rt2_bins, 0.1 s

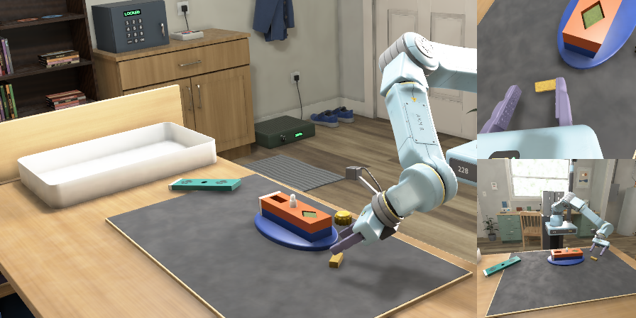R 716 92 862, 43 -67 -60, -84 -54 0, 56. Camera 1510 968 1437, -51 -80 -33, -82 56 -8

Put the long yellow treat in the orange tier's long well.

0 128 128 127 128 128 128 56
